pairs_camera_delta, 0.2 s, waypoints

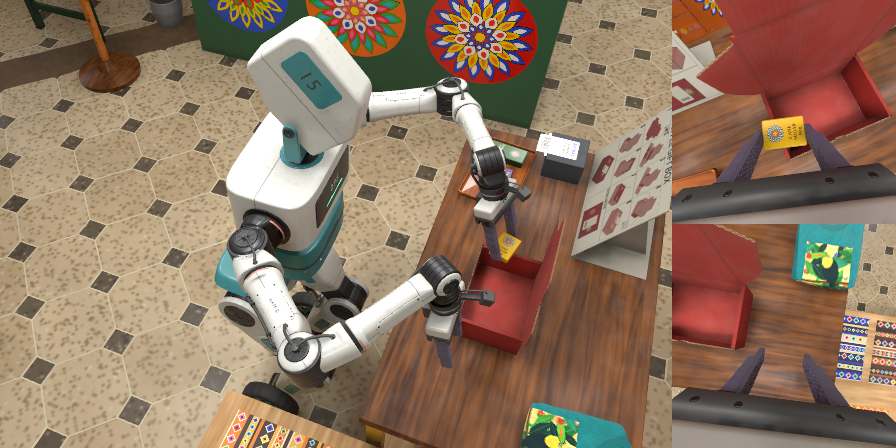R 253 268 1379, 21 66 72, -37 74 -57, 70. L 420 51 1576, 29 74 61, -61 63 -48, 75. Base. Camera 2233, -2 -62 -78

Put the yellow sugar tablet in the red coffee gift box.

R: position x=+0 y=+0 z=+0 rotation rx=+0.1 ry=+0.0 rz=+0.0 | L: position x=-6 y=+40 z=-29 rotation rx=-0.3 ry=-3.1 rz=-4.1 grip=-2 | base forward=+0 left=+0 turn_left=+0.0
